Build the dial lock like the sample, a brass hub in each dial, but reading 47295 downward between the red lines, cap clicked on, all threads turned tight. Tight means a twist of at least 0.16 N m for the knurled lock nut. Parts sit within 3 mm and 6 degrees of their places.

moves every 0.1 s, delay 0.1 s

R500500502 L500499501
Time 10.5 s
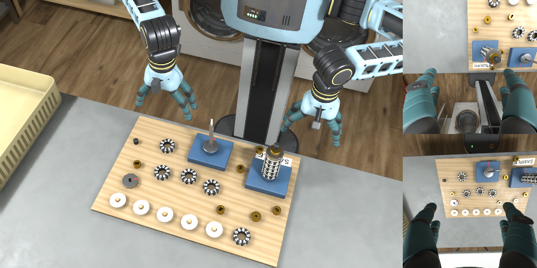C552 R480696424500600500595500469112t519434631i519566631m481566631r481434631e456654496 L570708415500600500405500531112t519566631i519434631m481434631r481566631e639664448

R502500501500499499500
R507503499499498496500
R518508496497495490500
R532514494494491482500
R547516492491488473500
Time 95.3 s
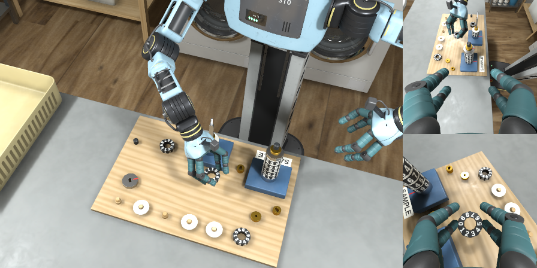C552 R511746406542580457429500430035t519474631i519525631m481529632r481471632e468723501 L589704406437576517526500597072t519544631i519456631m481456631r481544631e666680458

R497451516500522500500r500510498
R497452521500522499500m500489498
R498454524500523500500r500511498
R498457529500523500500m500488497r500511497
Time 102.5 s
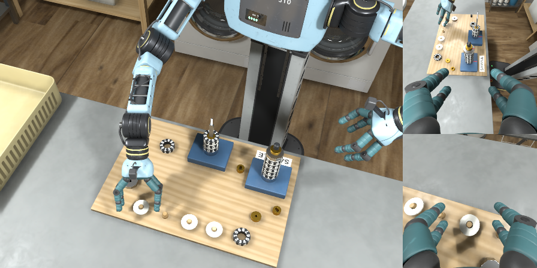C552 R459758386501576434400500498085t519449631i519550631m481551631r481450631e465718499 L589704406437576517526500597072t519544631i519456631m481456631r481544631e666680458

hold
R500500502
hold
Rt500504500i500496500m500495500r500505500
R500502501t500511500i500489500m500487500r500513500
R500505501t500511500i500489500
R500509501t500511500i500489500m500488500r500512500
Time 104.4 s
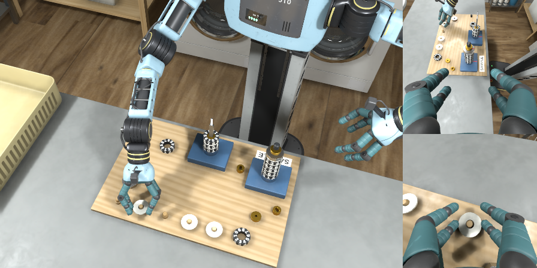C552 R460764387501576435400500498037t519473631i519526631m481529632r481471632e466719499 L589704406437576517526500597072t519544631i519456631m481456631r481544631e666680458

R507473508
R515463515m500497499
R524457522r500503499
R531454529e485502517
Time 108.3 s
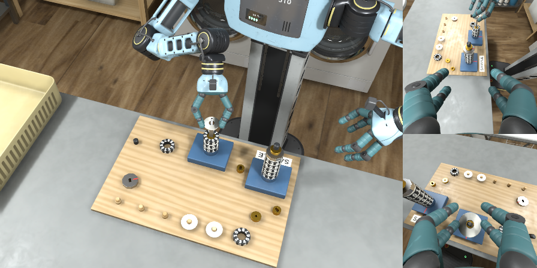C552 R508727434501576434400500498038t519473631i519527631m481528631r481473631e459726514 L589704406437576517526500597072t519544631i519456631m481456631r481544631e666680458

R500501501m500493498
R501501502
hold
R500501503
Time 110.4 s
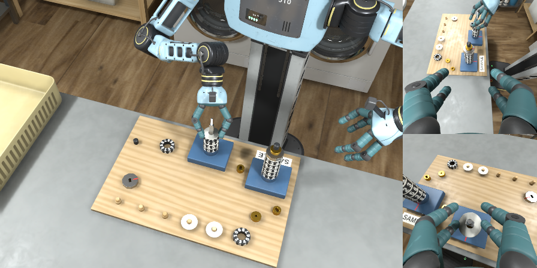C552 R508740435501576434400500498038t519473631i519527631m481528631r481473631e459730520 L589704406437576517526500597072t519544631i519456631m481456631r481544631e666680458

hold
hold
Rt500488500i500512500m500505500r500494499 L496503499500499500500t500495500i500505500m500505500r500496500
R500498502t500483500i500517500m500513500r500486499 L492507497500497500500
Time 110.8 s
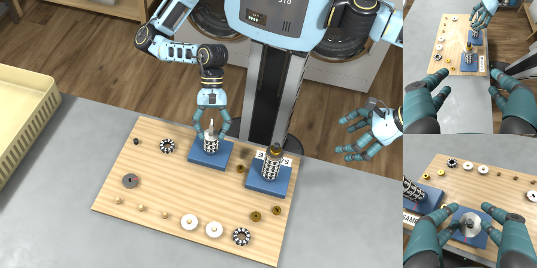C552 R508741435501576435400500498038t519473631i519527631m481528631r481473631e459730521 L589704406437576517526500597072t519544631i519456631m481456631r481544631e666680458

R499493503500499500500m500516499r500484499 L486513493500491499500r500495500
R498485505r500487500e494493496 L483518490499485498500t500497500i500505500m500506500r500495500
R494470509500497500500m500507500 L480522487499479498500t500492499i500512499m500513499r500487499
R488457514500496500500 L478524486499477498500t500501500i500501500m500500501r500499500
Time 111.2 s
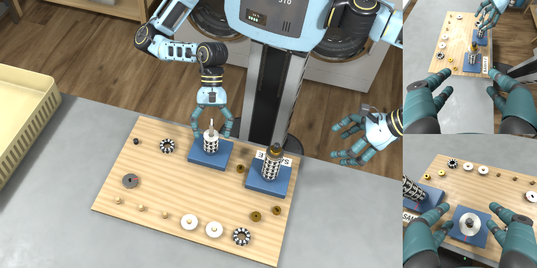C552 R508739435501576435400500497069t519457631i519542631m481541631r481459630e458729520 L586708403437577512518499598062t519539631i519460631m481461631r481539631e666680457

R477450518500495500500 L477526485499475498500t500502500i500498500m500497500r500502500
R466452520500495500500 L477527485499475497500
R453461520500495500500 L476530485500475497500
R444471520500495500500 L476531485500475497500
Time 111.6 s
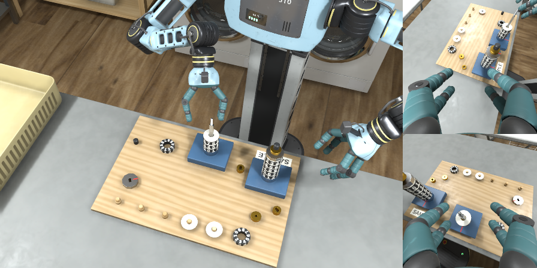C552 R502723440505575435400500492071t519456631i519544631m481544631r481456631e453724521 L578717397439579494490500599060t519538631i519462631m481463631r481537631e665681456

R438479519500495500500 L475533485500475498500m500499500
R436482519500496500500e476479549 L474535485500475498500
R435485519500497500500 L473537486500476498500e479509478
R435488519500498500500 L472539487501476497500e474509475
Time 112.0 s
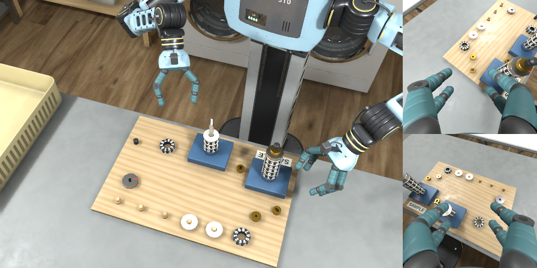C552 R482715446509575435401500486071t519456631i519544631m481544631r481456631e444717535 L570729391445581478461499592061t519539631i519461631m481461631r481538631e660684450

R438492519500498500500 L470541489501475497500
R443495519500498501500 L468543493501475498500
R455497516 L470542499500478498500
R469499511 L475538503500481499500
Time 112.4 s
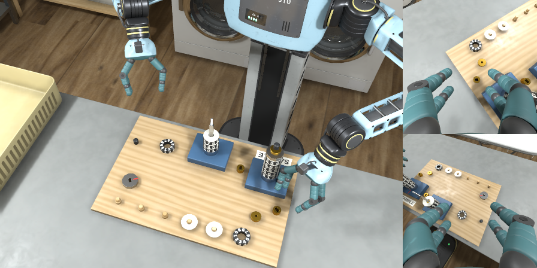C552 R460711452512575435401501483071t519456631i519544631m481544631r481456631e439711551 L560743386457583465437499577061t519539631i519461631m481461631r481538631e651688441

R484500507 L483530505500487499500
L491522505500492500500
L497515504500496500500
L500511503
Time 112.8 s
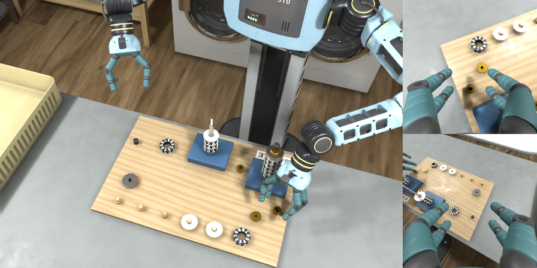C552 R451711454511575435402500482071t519456631i519544631m481544631r481456631e439709555 L553754386464584459424500565061t519539631i519461631m481461631r481538631e643693437

R501500501500500500500 L500508501
L500506500
L500504500
L501503501
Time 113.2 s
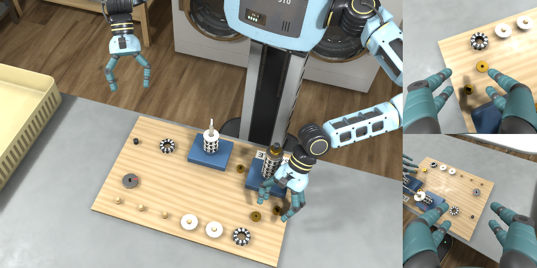C552 R451711454511576435402500483071t519456631i519544631m481544631r481456631e439709555 L553758387465584458423500564061t519539631i519461631m481461631r481538631e642695436

R501499501
hold
hold
hold
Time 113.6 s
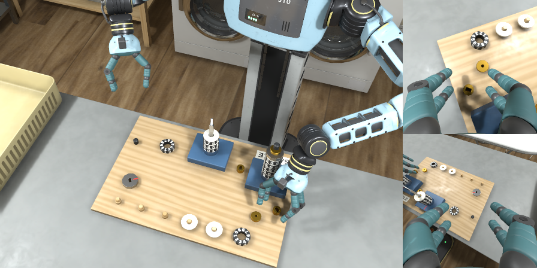C552 R451711454511576435402500483071t519456631i519544631m481544631r481456631e439709555 L553759387465584458423500564061t519539631i519461631m481461631r481538631e642695436

hold
hold
R501500501 L502500500
R502500500
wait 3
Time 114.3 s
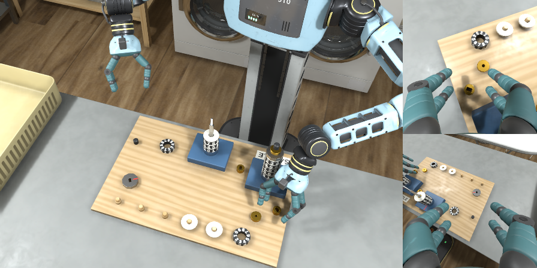C552 R452712454511576435402500483071t519456631i519544631m481544631r481456631e439709555 L553759387465584458423500564061t519539631i519461631m481461631r481538631e642695437

hold
L501502501t500488500i500512500m500512500r500488500
L501505501500501500500
L501509501t500488500i500512500m500512500r500488500
L501512501t500488500i500512500m500512500r500487500
L501511501t500488500i500513500m500512500r500487500
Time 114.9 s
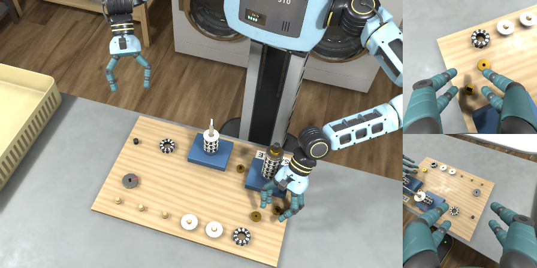C552 R452712454511576435402500483071t519456631i519544631m481544631r481456631e439709555 L553761387465584459423500564040t519528631i519471631m481471631r481528631e642695437

L501509501t500492500i500509500m500509500r500492500
L501505501t500494498i500510497m500509497r500491497
Lt500488495i500519492m500519493r500481492
Lt500483492i500527487m500528487r500472486
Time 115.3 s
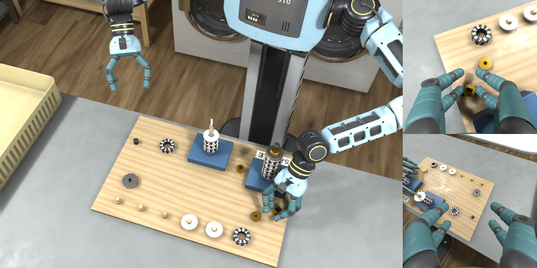C552 R452712454511576435402500483071t519456631i519544631m481544631r481456631e439709555 L553764387465584459424500564017t519516631i519483631m481481631r481518631e641697437

Lt500485493i500523488m500529486r500471485
Lt500491496i500514492m500527486r500472486
L501499501t500498499i500504498m500519492r500480492
L501495501t500504502i500495502m500510497r500490497
L501489500t500509503i500488504m500503499r500497499
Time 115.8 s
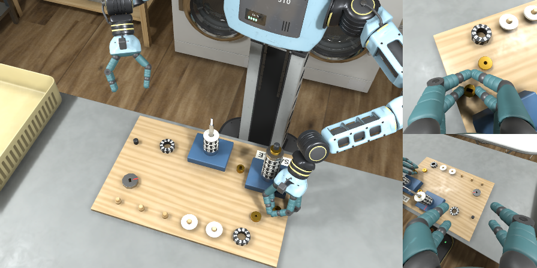C552 R452712454511576435402500483071t519456631i519544631m481544631r481456631e439709555 L553764387465584459424500564000t519508627i519497626m481483630r481516631e641697437

L501480497499498500500
L501471494500496500500t500499500i500500499m500511496r500488496
L497458493500492500500t500490496i500514493m500521491r500478490
L491448494500489500500t500484493i500523488m500529486r500471485e489482491
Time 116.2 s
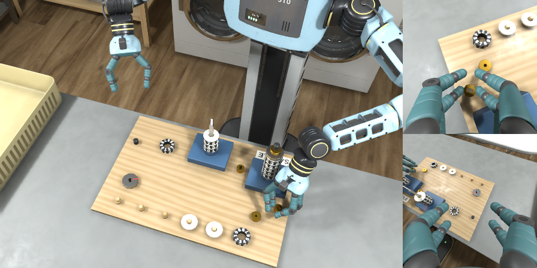C552 R452712454511576435402500483071t519456631i519544631m481544631r481456631e439709555 L554759386466584458422500563012t519515630i519487629m481482631r481517631e642695437

L483444503500487500500e482482488
L476444515500486500500t500495497i500508496m500524489r500476488
R500499502 L471449527500485500500t500501500i500499501m500515494r500485494
L468454535500485500500t500508503i500489505m500505499r500495499
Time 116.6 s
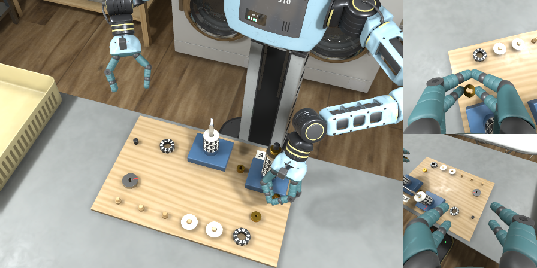C552 R452712454511576435402500483071t519456631i519544631m481544631r481456631e439709555 L549741386472584453414500551000t519508627i519497625m481483630r481516631e638689433

L465460540500485500500t500508503i500488505m500503499r500497499
L464465544500485500500t500503501i500494502m500508497r500492497
L463470547500485500500t500493497i500509495m500519492r500481492
L462474549500485500500t500484493i500522488m500528486r500471485
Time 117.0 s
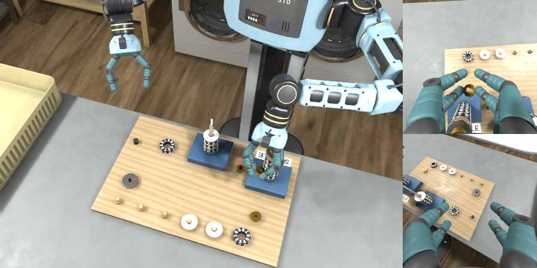C552 R452711454511576435402500483071t519456631i519544631m481544631r481456631e439709555 L537726398481584449406499535011t519515630i519488629m481482631r481517631e624685428

L462478550500485500500m500529486r500471485
L462482551500485500500t500492496i500513493e434483504
L462486552500485500500t500498499i500504498m500520491r500480491e434472510
L462490551500486500500t500504502i500495502m500511496r500489496e436463517
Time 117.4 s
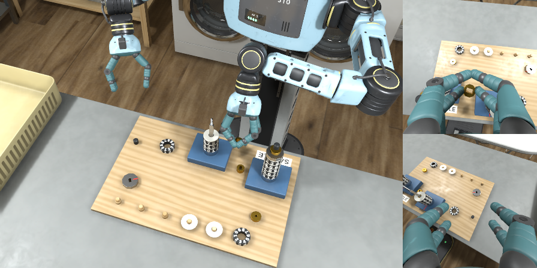C552 R451711454511576436402500483071t519456631i519544631m481544631r481456631e439709555 L523718415490584447402500517000t519508627i519497625m481483630r481516631e603681426

L467493545500487500500t500509504i500488505m500503499r500497499e444463521
L474497537500490500500t500508503e455468522
L484499524500493500500t500499500i500501500m500513496r500487495e471477517
L492502514t500489495i500515492m500523490r500476489e484485511
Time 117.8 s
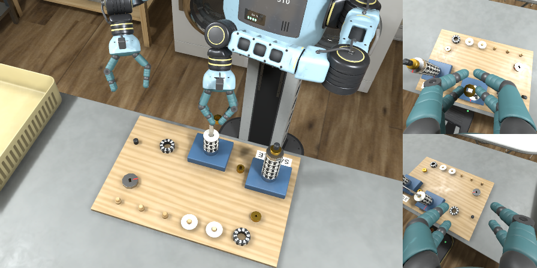C552 R451712454511576435402500483071t519456631i519544631m481544631r481456631e439709555 L511716430500584445400500501010t519515630i519488629m481482631r481517631e583669432

L498504506t500484492i500523487m500529485r500471484e493491506
L500504502t500488494i500517490m500528486r500471485e498494503
L501504500t500495498i500508496m500524489r500476489e499495502
L501503500t500502501i500498501m500515494r500485494e500499500
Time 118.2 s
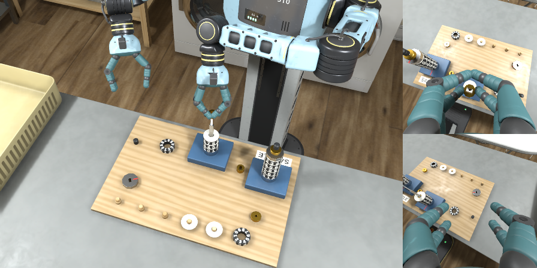C552 R452711454511576435402500483071t519456631i519544631m481544631r481456631e439709555 L508717434501584445400500498000t519507627i519497625m481483630r481516630e579665435

Lt500508504i500489505m500504499r500495499
L502501501t500509503i500488505m500503499r500497499
Lt500504501i500494502m500508497r500492497
Lt500493497i500509496m500518493r500482493
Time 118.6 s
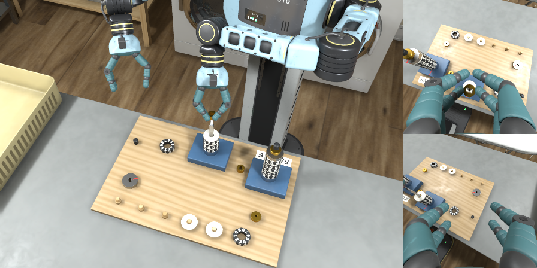C552 R451711454511575435402500483071t519456631i519544631m481544631r481456631e439709555 L508718434501584445400500499008t519514630i519490628m481482631r481517631e579664435

Lt500485493i500521489m500528487r500473486
Lt500486493i500521489m500529486r500471485
Lt500491496i500513493
Lt500498499i500504498m500520491r500480491
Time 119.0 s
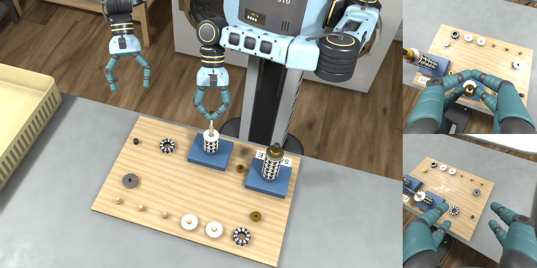C552 R451711454511575435402500483071t519456631i519544631m481544631r481456631e439709555 L508718434501584445400500499000t519508627i519497625m481483630r481516631e579664435

Lt500505502i500495502m500510496r500489496
Lt500509504i500488505m500503499r500497499
L502500500t500508503
Lt500498499i500501499m500514495r500487495
Lt500488494i500516491m500525489r500475488
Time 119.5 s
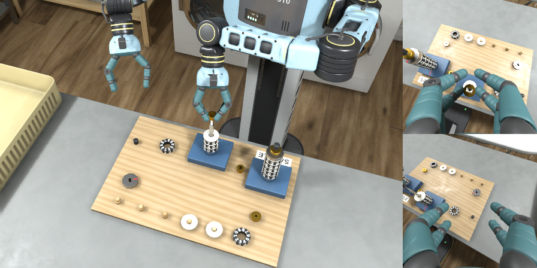C552 R451711454511575435402500483071t519456631i519544631m481544631r481456631e439709555 L508718434501584445400500499012t519516630i519487629m481482631r481517631e579664435

Lt500484492i500523487m500529485r500471484
Lt500489495i500517491r500471485
Lt500495498i500509496m500525488r500475488
L502501501t500501501i500499501m500516494r500484494
L502504502t500507503i500490504m500506498r500494498
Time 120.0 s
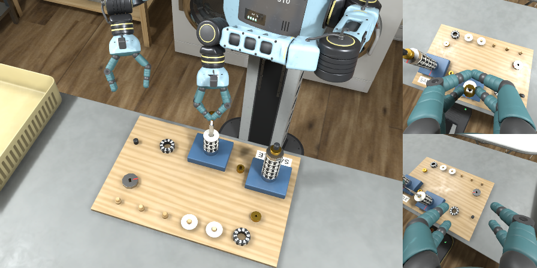C552 R451711454511576435402500483071t519456631i519544631m481544631r481456631e439709555 L508718433501584445400500499000t519508627i519497625m481483630r481516630e579664435

L501509502t500509503i500488504m500503499r500497499
L501516502t500504501i500494502m500508497r500492497
L501519501t500493497i500510496m500520492r500480492
L502520501t500484493i500522488m500529485r500471485
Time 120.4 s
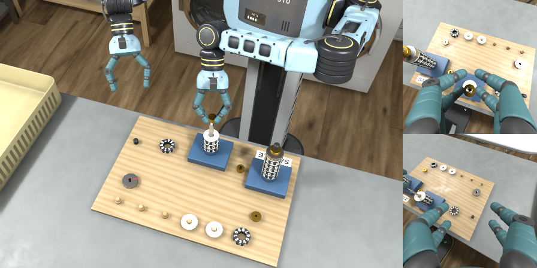C552 R451711454511576435402500483071t519456631i519544631m481544631r481456631e439709555 L508722434501584445400500499011t519515629i519488628m481482631r481517631e578666435

L502519501i500520489r500471485
L502521501t500492496i500513493
L502524501t500498499i500504498m500520491r500479490
L501529501t500504502i500495502m500511496r500489496
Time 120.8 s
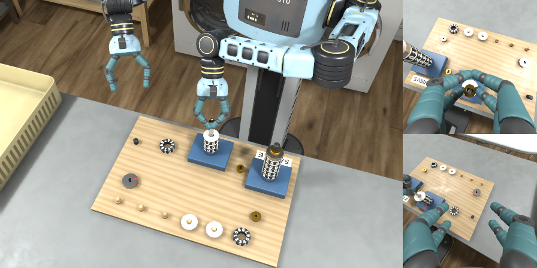C552 R451711454511575435402500483071t519456631i519544631m481544631r481456631e439709555 L508729434501584445400500498000t519508626i519497625m481483630r481516631e578669435

L502527500t500509504i500487505m500503499r500497499
L502520500
L502512500t500499499i500501499m500514495r500486494
L501505501t500487494i500517491m500525489r500474488
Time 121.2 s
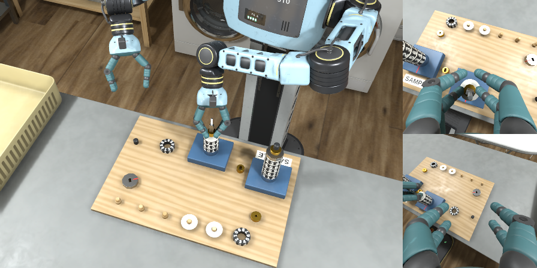C552 R451711454511576435402500483071t519456631i519544631m481544631r481456631e439709555 L508738434501584445400500499013t519516630i519487629m481482630r481518631e576673435

Lt500484493i500523488m500529486r500470485
Li500517491r500471485
Lt500495498i500509496m500525488r500475488
Lt500501501i500499501m500515494r500484494
Lt500505502i500495502m500511496r500488496
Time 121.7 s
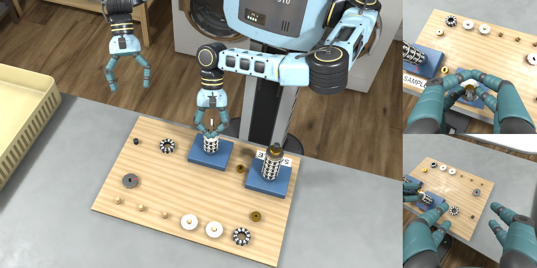C552 R451711454511576435402500483071t519456631i519544631m481544631r481456631e439709555 L508739434501584445400500499000t519508627i519496625m481483630r481516630e576674435

L502499500500499500500t500520505i500478506m500494501r500506501
Lt500537504i500460506m500474501r500526501
L501499500500500501500t500538502i500457504m500468501r500533500
L501497498500501501500m500472499r500530499
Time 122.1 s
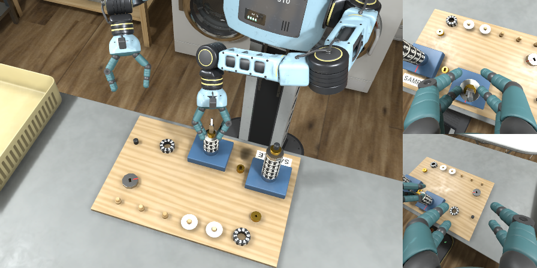C552 R451711454511576435402500483071t519456631i519544631m481544631r481456631e439709555 L508739434502584445400500498046t519534632i519472632m481471632r481528632e576674435

L501493494500502500500t500511499i500484499m500484499r500516499
L501488487499505500500
L501482479499510500500
L501477469498515501500m500499500
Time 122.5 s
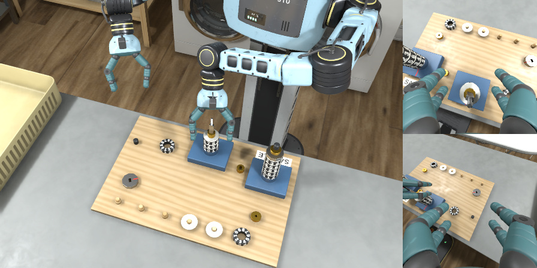C552 R451711454511575435402500483071t519456631i519544631m481544631r481456631e439709555 L508736431499584445400500502086t519551631i519449631m481450631r481550631e578673434

L503475459498519501500t500499500i500501500
L505480452497522501500
L508487448497523501500
L511496448497523501500
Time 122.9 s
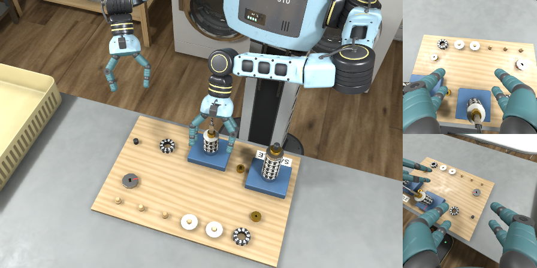C552 R451711454511575435402500483071t519456631i519544631m481544631r481456631e439709555 L509729417486582445403500524085t519551631i519450631m481450631r481550631e588669430

L513504449497523501500
L515511451497524501500
L517516452497524502500
L519520454497524502500
